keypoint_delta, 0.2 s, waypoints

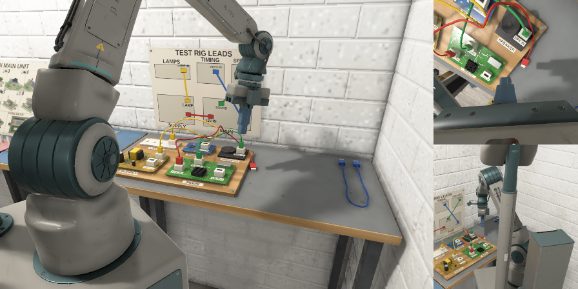R 70 271 727, -13 99 -11, 92 16 36, 0. Base. Camera 1204, 0 40 92, 100 1 0

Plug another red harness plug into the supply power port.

R518513490517506524520502511
